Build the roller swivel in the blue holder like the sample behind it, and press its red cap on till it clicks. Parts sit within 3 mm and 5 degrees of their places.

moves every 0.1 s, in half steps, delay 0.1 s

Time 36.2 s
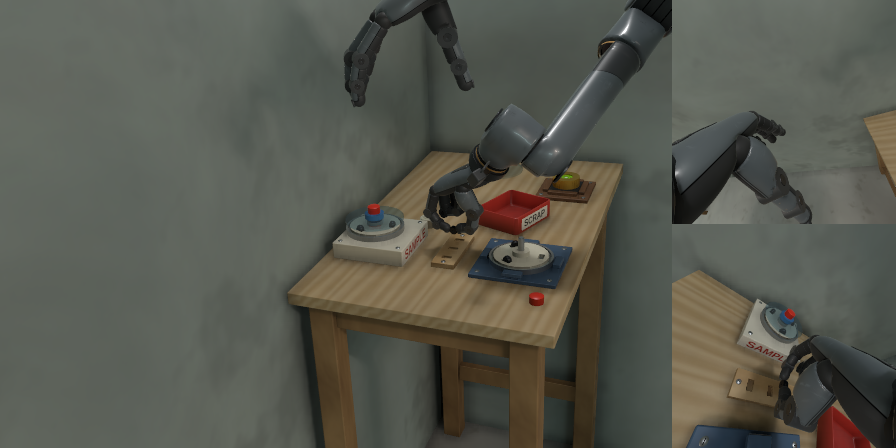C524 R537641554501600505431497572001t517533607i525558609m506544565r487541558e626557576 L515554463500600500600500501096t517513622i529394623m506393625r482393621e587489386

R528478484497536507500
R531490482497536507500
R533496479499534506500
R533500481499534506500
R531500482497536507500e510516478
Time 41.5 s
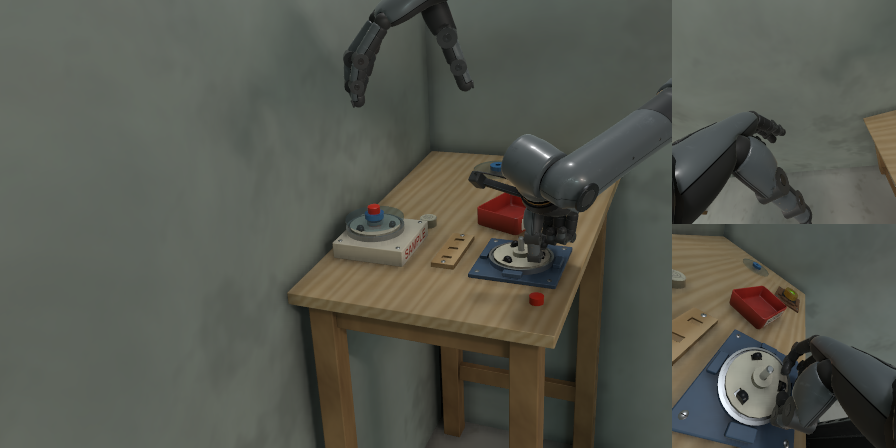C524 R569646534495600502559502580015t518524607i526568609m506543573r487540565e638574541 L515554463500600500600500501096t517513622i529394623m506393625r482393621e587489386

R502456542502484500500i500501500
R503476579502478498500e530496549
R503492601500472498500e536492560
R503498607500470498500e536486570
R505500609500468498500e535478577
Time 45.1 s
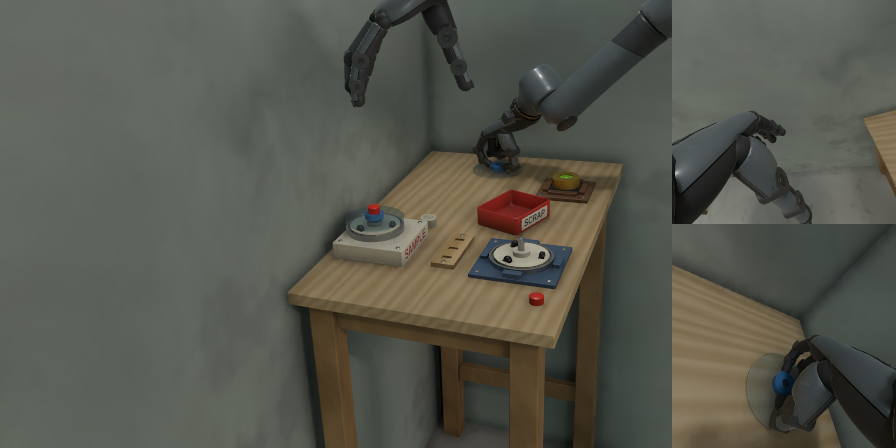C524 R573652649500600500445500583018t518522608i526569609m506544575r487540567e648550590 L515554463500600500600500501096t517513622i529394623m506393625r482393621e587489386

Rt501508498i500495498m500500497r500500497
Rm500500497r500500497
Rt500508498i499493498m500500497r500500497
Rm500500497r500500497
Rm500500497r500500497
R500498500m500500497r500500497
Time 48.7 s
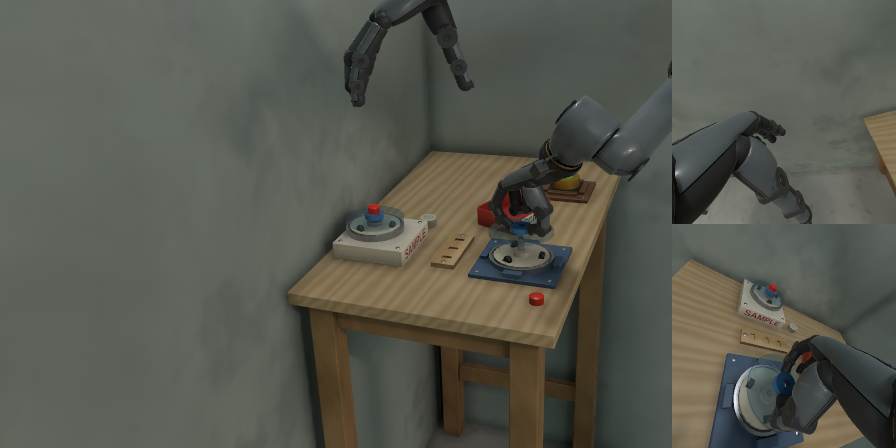C524 R562637539500600500444500583016t517524607i526568609m506545563r486542557e650568567 L515554463500600500600500501096t517513622i529394623m506393625r482393621e587489386

hold
hold
R499504496
R498508492
R499508494
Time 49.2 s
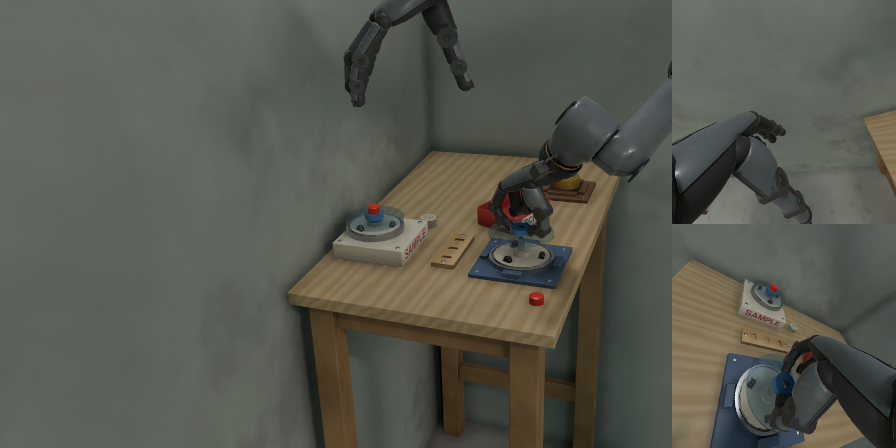C524 R562638539500600500444500583016t517524608i526568609m506545563r486543557e650568567 L515554463500600500600500501096t517513622i529394623m506393625r482393621e587489386

R500508498
R500506500
R500506500
hold
hold
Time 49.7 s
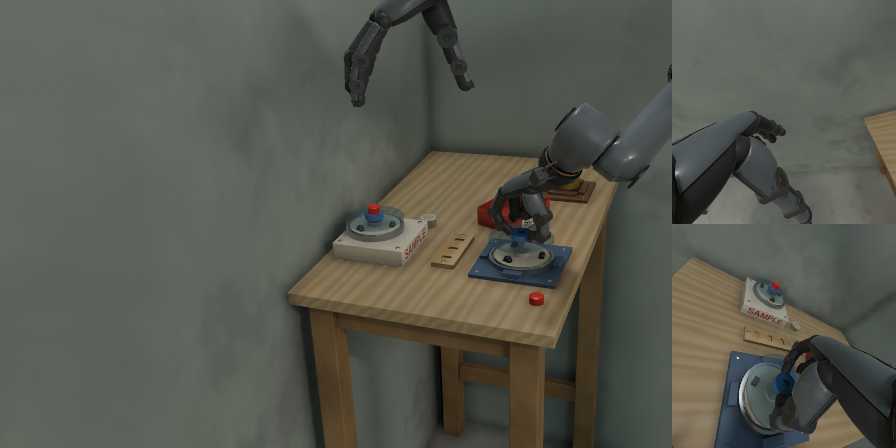C524 R562640538500600500444500583016t517524608i526568609m506545563r486543557e649569566 L515554463500600500600500501096t517513622i529394623m506393625r482393621e587489386

hold
R500510500
R502520500
R502518500
R500512500
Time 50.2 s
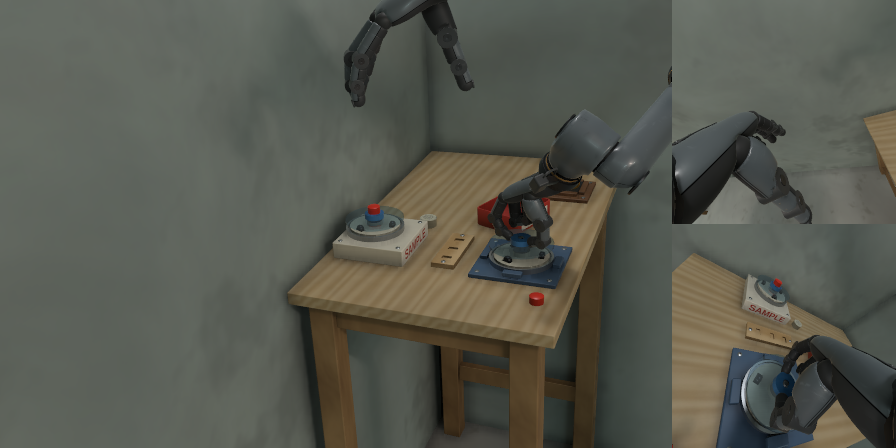C524 R562642538500600500444500583016t517524608i526568609m506545563r486543557e649569565 L515554463500600500600500501096t517513622i529394623m506393625r482393621e587489386

hold
hold
hold
R500502500t501504499i500496499
Rt499500500i500499500
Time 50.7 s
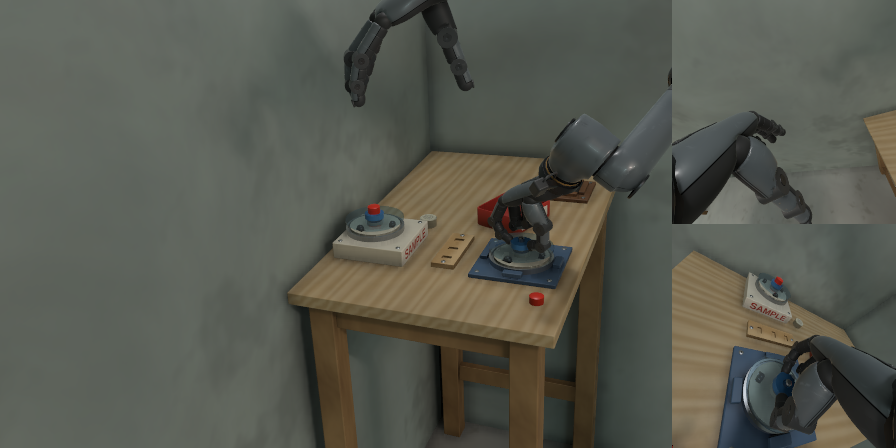C524 R562644538500600500444500583016t517524608i526568609m506545563r486543557e649569565 L515554463500600500600500501096t517513622i529394623m506393625r482393621e587489386

Rt500499500i500501500
Rt500498500i500502500
Rt500497500i500502500
Rt500497500i500502500
Ri500503500m500500501
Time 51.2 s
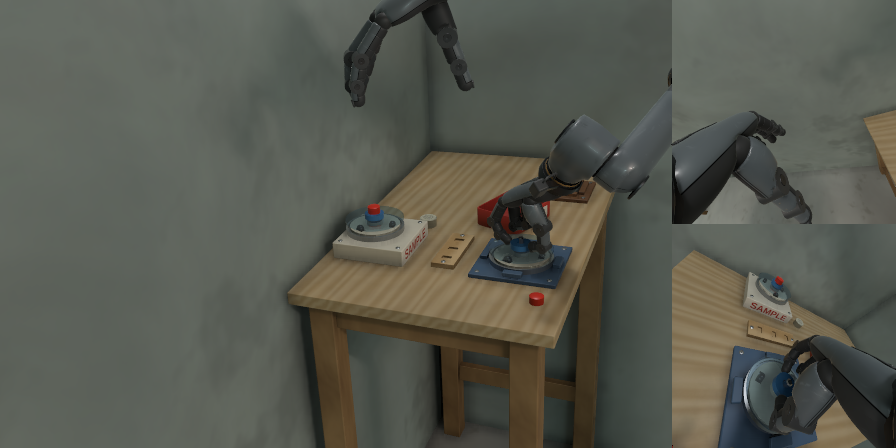C524 R562644538500600500444500583020t517521608i526571609m506545563r486543557e648569565 L515554463500600500600500501096t517513622i529394623m506393625r482393621e587489386

R500494500m500499505r500499504
R500484500t500501500i500499500m500498510r500498508
R500472492500494500500t501504500i500497500m500499510r500498509
R500460478500486500500t501503499i500497499m500500506e499492515
R498466458500476500500t500502500i500497500m500501503
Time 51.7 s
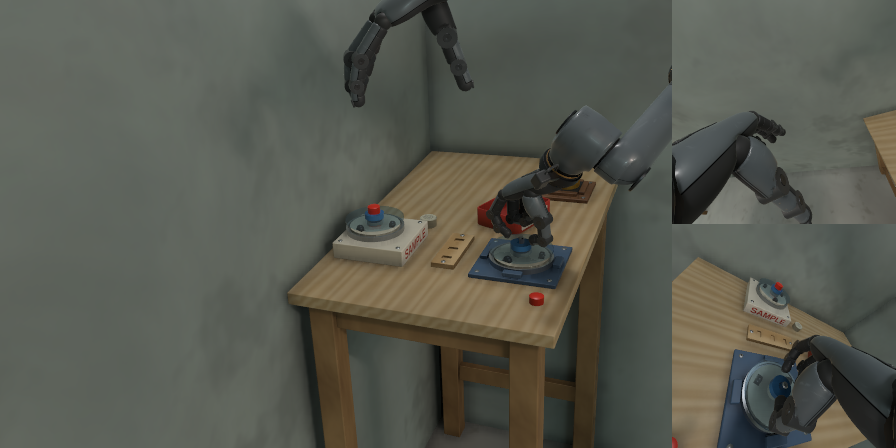C524 R562639537500600500442500581019t517522608i526571609m506543573r487541565e649569566 L515554463500600500600500501096t517513622i529394623m506393625r482393621e587489386

R496484438500468500500t500500499i500499499
R496496425500464500500t500502499i500496499m500500499r500500499
R496500425500462500500t500503500i500498500m500499500r500499500
R496504427500462500500t500501500i500498500e475500495
R496510427500464498500t500501501i500500501m500500501r500500501e472500493
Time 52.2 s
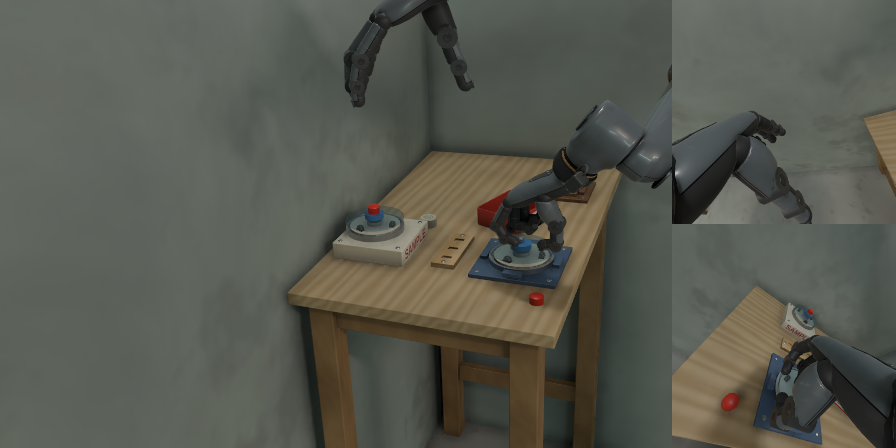C524 R561636519500600501419500559014t518525607i526567608m506543574r487540566e646568566 L515554463500600500600500501096t517513622i529394623m506393625r482393621e587489386

R496520440498468498500t500501500i500498500m500501500
R496534460498474500500i500501500
R498534480498484500500i500501500
R500524492
R500512498
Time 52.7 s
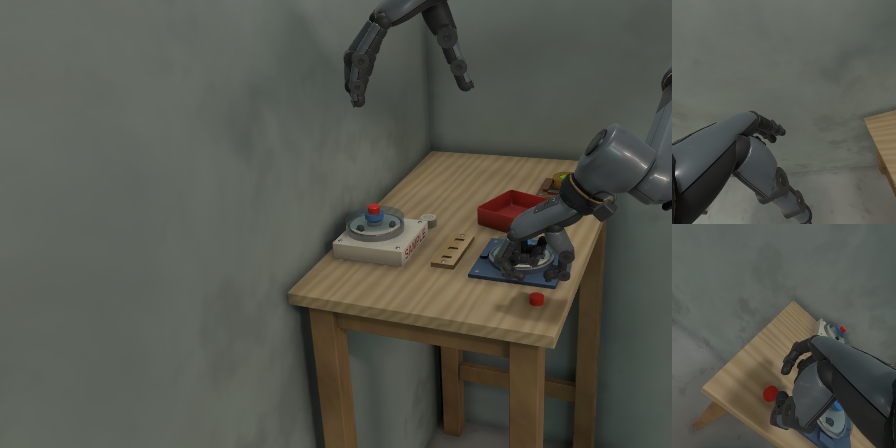C524 R560643507501600500408500538013t518526607i526567609m506544575r487540567e641569563 L515554463500600500600500501096t517513622i529394623m506393625r482393621e587489386

R500504500500500500500
hold
hold
hold
R502514502
R503530504
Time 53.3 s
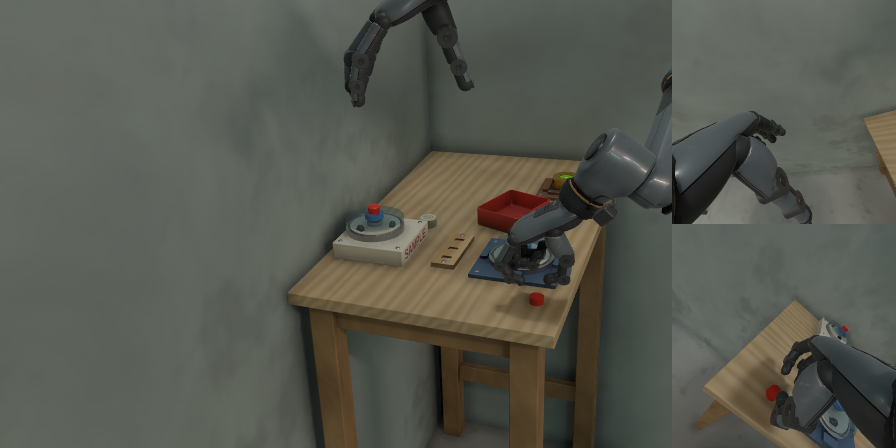C524 R560644507500600500408500538013t518526607i526567609m506544575r487540567e640569563 L515554463500600500600500501096t517513622i529394623m506393625r482393621e587489386

R503534504
R502528502t500502500i500497500
R502518500t500505500i500495500
R500510500
R500506500i500495500
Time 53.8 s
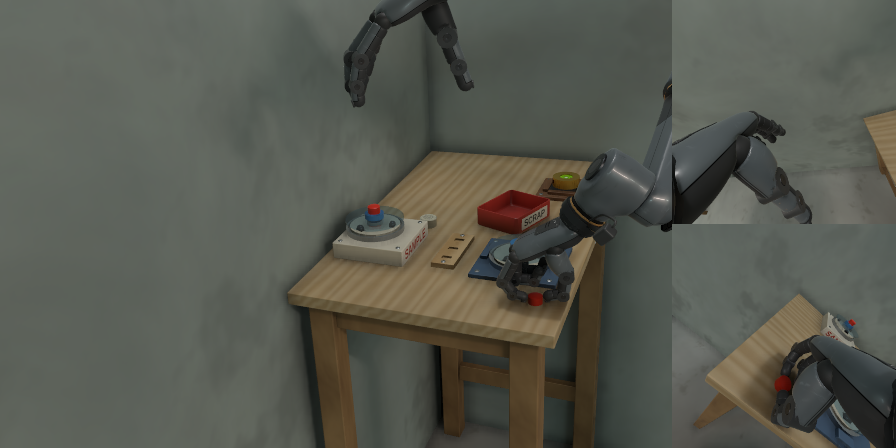C524 R561651507501600500408500538009t518529607i526564609m506544575r487540567e640570560 L515554463500600500600500501096t517513622i529394623m506393625r482393621e587489386

Rt500499499i500498499
Rt501503498i500495497m500500498r500500497
Rt501508497i499492496m500500497
Rt501509497m500500497r500500497
Rt501510497i499491496m500500497r500500497
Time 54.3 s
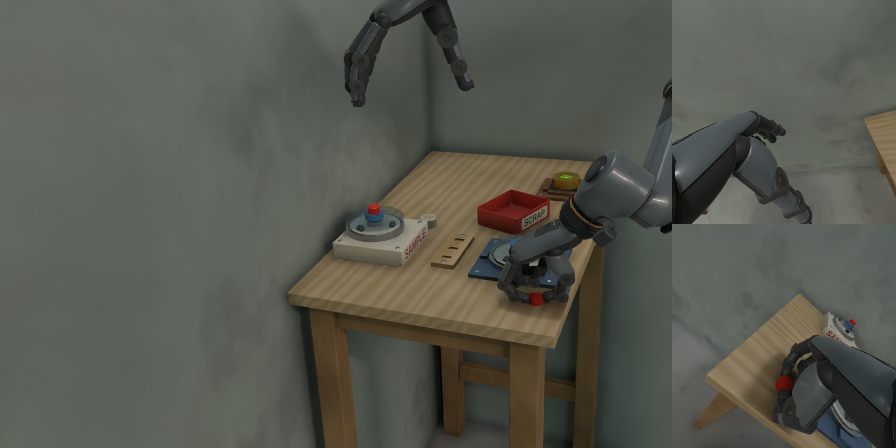C524 R560652507500600500408500538007t517529606i525562608m506544572r487540564e640570560 L515554463500600500600500501096t517513622i529394623m506393625r482393621e587489386

Rm500500497r500500497
Ri499490496m500500497r500500497
R500498500m500500497r500500497
R500488500
R500474502i499490495m500500497r500501497e498496513
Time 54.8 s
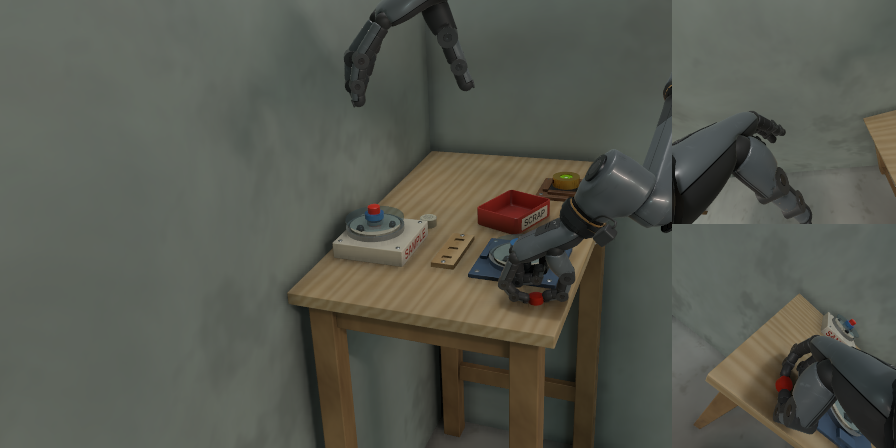C524 R561651507501600500408501538007t516530607i525562609m506544568r487540560e640570560 L515554463500600500600500501096t517513622i529394623m506393625r482393621e587489386

R501454504500504500500e501494518
R500440510500510500500t503510497m500500497e507494517
R502438532500514500500m500501498r500501499e515492524
R503446558500516500500e521486535
R503468577500518500500e524484540
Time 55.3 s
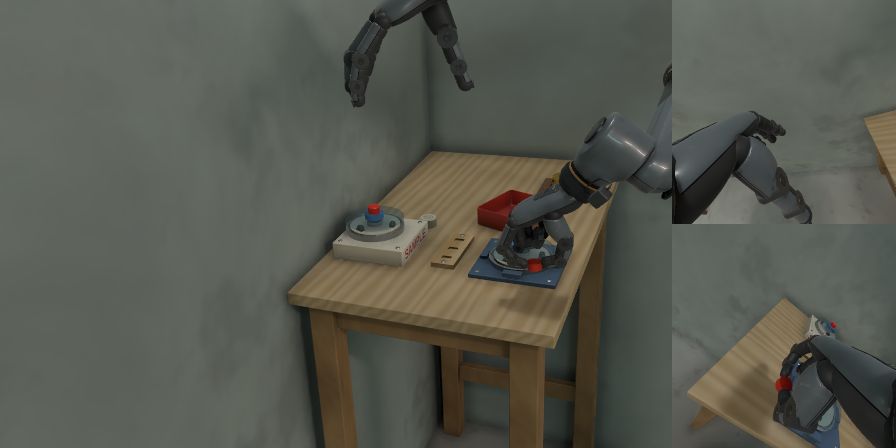C524 R561638513500600500411500545007t516530607i525562609m506545564r487542557e642568565 L515554463500600500600500501096t517513622i529394623m506393625r482393621e587489386

R501488589500520500500e526482538
R501498589502518500500e525482534
R501500579502514500500e520482531
R503508558500510500500e514486522
R501512538500506500500
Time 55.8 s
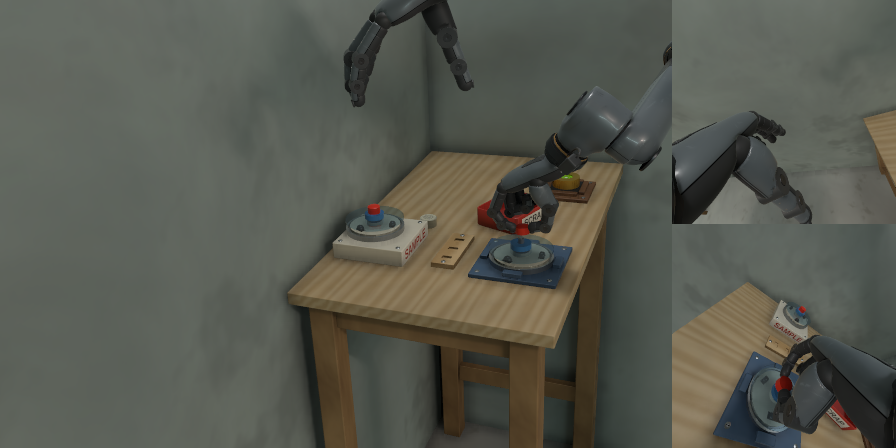C524 R561635535500600500419500559007t517530607i525562609m506545564r486542557e649563575 L515554463500600500600500501096t517513622i529394623m506393625r482393621e587489386

R500514522502504500500
R500512508
R500506500
hold
hold
hold
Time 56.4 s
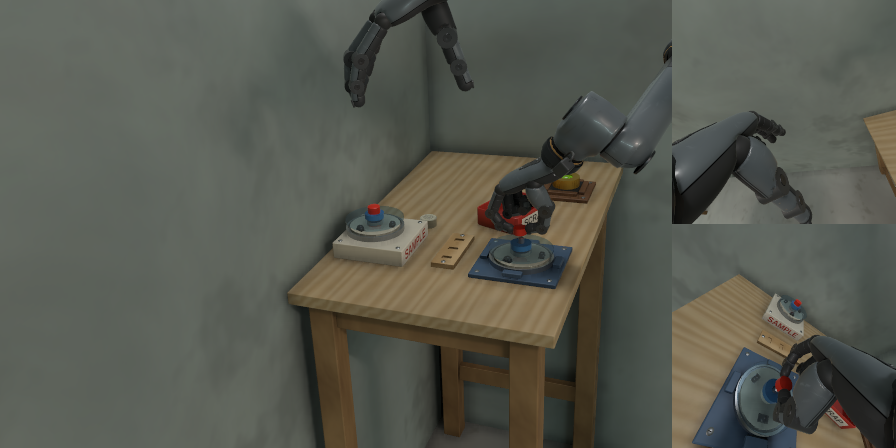C524 R561638539501600500421500561007t517530607i525562609m506545564r486542557e650562577 L515554463500600500600500501096t517513622i529394623m506393625r482393621e587489386

hold
R502504498
R502510498
R502510498
R502508500
R500506500
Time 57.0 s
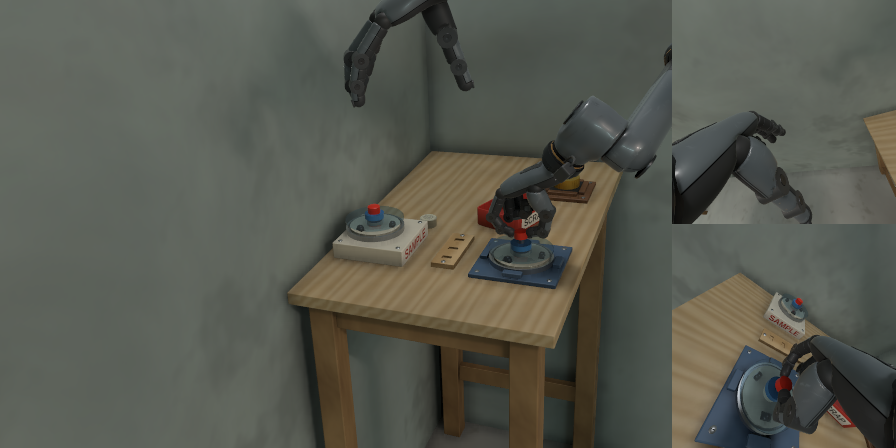C524 R562639539501600500421500561007t517530607i525562609m506545564r486542557e650563576 L515554463500600500600500501096t517513622i529394623m506393625r482393621e587489386

R500506500
hold
hold
hold
R500506500t504515494i499485490
R500510500t505520490i499480486
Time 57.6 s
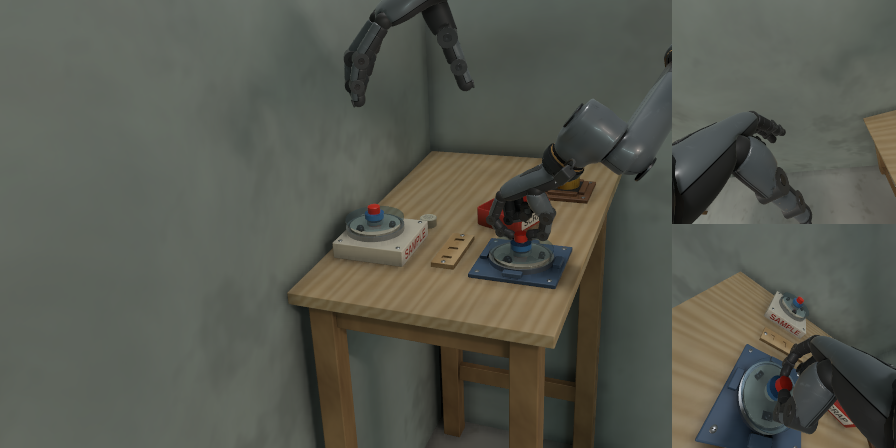C524 R562641539501600500421500561007t517530607i525562609m506545564r486542557e650563575 L515554463500600500600500501096t517513622i529394623m506393625r482393621e587489386

R500512500t505521490
R502516500t505522489i498479486r500501500
R502522500
R502526502t506522490
R502526502t505522490i498479488
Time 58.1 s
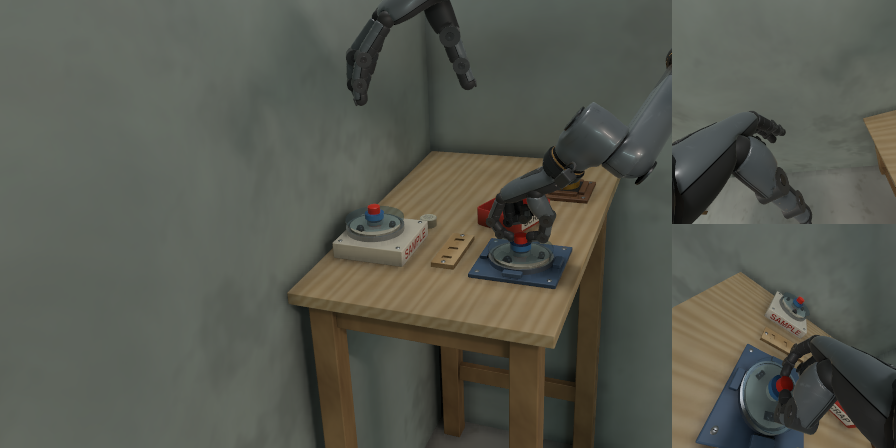C524 R562642539499600500421499561008t515530606i525562608m506545564r486543557e650564575 L515554463500600500600500501096t517513622i529394623m506393625r482393621e587489386

R502522502500500498500
R502516502
R502510502
R502504502
R502498502
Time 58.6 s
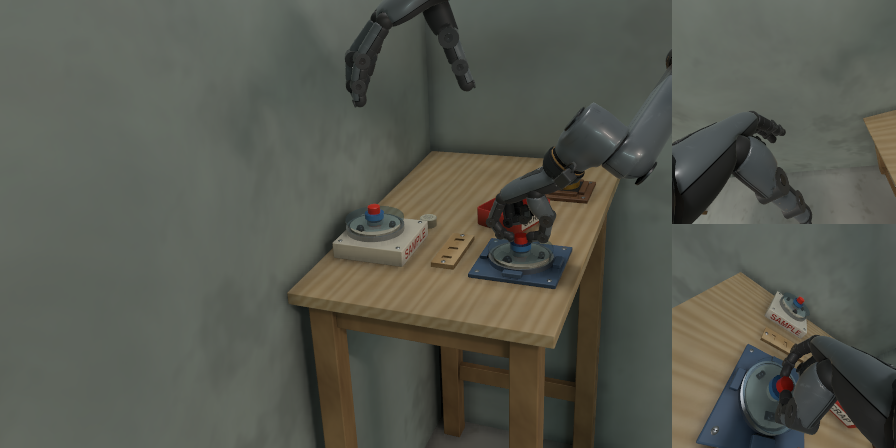C524 R561642539499600500421499561007t514530607i525561608m506545564r486543557e650564575 L515554463500600500600500501096t517513622i529394623m506393625r482393621e587489386

R502496502
R502494502
hold
hold
Ri498479485
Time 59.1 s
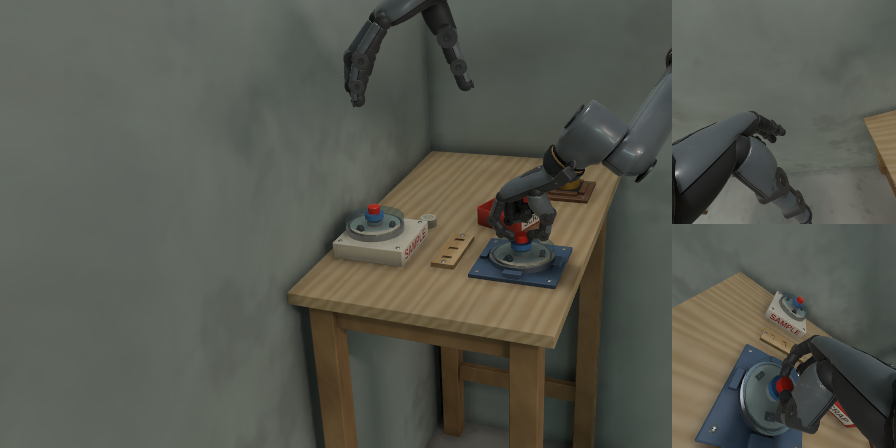C524 R562641539500600500421500561006t514530607i525561610m506545564r486543557e650563575 L515554463500600500600500501096t517513622i529394623m506393625r482393621e587489386

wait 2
R500500500t503512495i499488493
R500502500t500501500i500499500
R500502500t500499500i500501500
R500502500t500498500i500502500
Rt500498500i500503500
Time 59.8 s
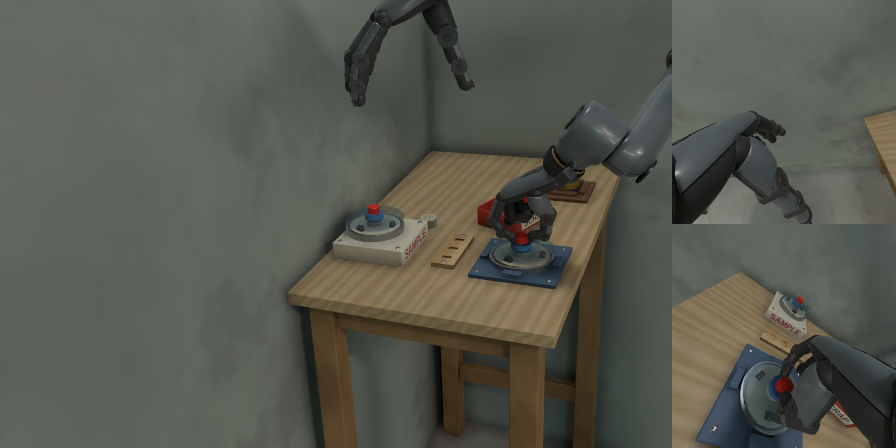C524 R562641539500600500421500561008t513529608i525562610m506545564r486543557e650564575 L515554463500600500600500501096t517513622i529394623m506393625r482393621e587489386

Rt500497500i500503500
Rt502493501i501507500m500499504r500498504
Rt503495500i501505499m500498507r500498506
Rt503498499m500498507r500498507
R500496500t502501499m500500506r500499505
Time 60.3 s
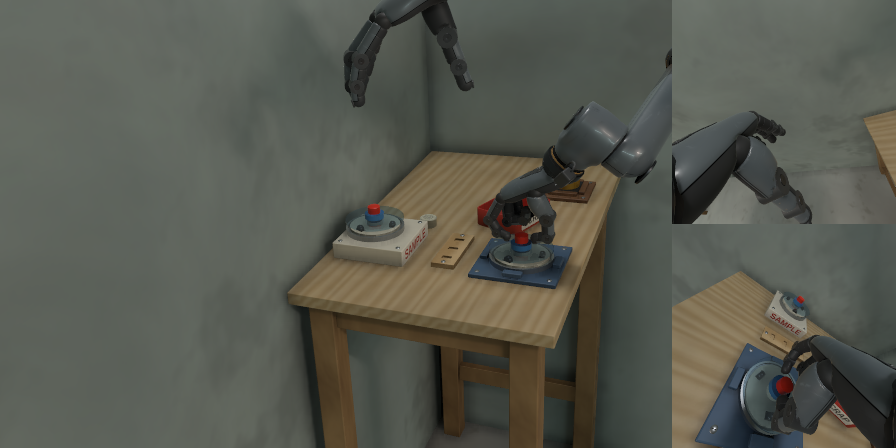C524 R562641539500600500421500561018t516522608i526569609m506544569r487541561e650564575 L515554463500600500600500501096t517513622i529394623m506393625r482393621e587489386

R500488500t501501500m500501504r500499504e498494509
R502476500t501495500i501505500m500501503e498492513
R504462497t500490502i501510502m500500502
R509450496
R522436488
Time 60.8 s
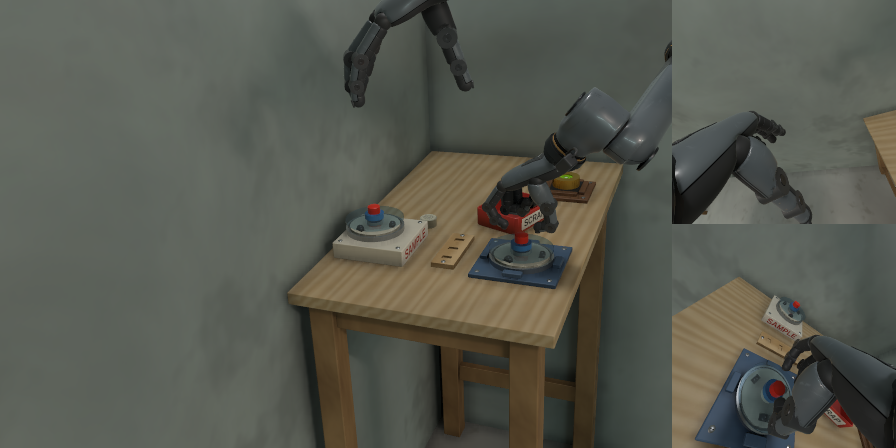C524 R562635538500600500421500561028t517516608i527576610m506544575r487540566e651562577 L515554463500600500600500501096t517513622i529394623m506393625r482393621e587489386

R539432478i500501500
R548436474e527490513
R548446476e525490511
R541460480
R529470484
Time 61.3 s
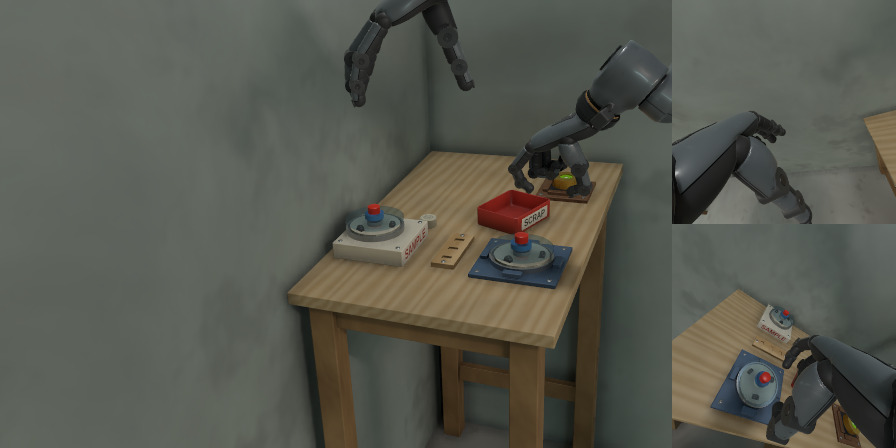C524 R573618533500600500421500561032t517513609i527579611m506544575r487540566e657560580 L515554463500600500600500501096t517513622i529394623m506393625r482393621e587489386

R518482488
R509490494
R504496497
hold
hold
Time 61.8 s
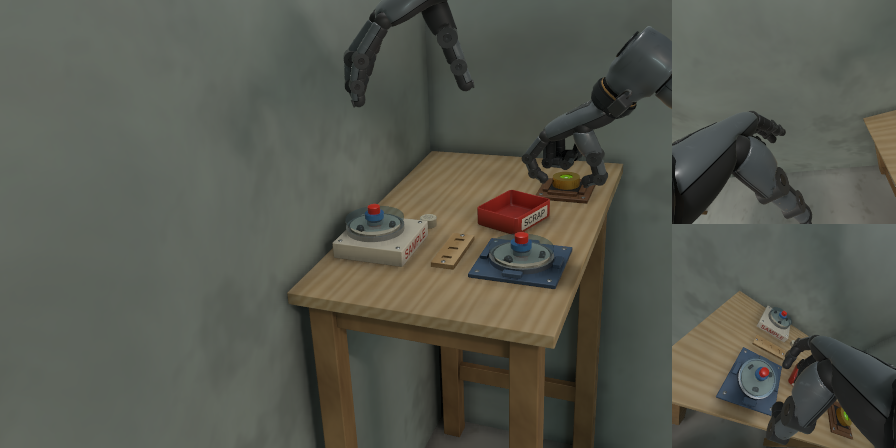C524 R577614531500600500421500561032t517513609i527579611m506544575r487540566e660559580 L515554463500600500600500501096t517513622i529394623m506393625r482393621e587489386

hold
hold
hold
hold
hold
